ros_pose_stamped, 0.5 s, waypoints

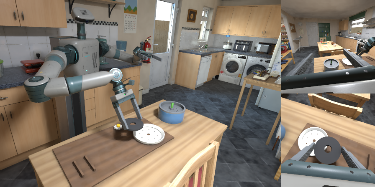R 665 -393 116, 50 -13 -86, -24 -97 0, 111. L 586 172 349, 78 -62 -7, -61 -78 13, 128. Base. Camera 941 -1083 583, -31 87 -38, 93 36 6
right_pose: {position: {x: 0.6645, y: -0.3926, z: 0.1156}, orientation: {x: 0.956, y: -0.117, z: 0.266, w: 0.035}}
right_gripper: {position: 0.1110}
left_pose: {position: {x: 0.5865, y: 0.1723, z: 0.3489}, orientation: {x: 0.705, y: -0.197, z: 0.626, w: 0.267}}
left_gripper: {position: 0.1280}
base: {forward: 0.0000, left: 0.0000, turn_left: 0.000}

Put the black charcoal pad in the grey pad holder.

right_pose: {position: {x: 0.7450, y: -0.1864, z: 0.1428}, orientation: {x: 0.963, y: 0.051, z: 0.265, w: -0.011}}
right_gripper: {position: 0.1010}
left_pose: {position: {x: 0.5862, y: 0.1730, z: 0.3490}, orientation: {x: 0.705, y: -0.197, z: 0.627, w: 0.268}}
base: {forward: 0.0001, left: 0.0001, turn_left: 0.000}
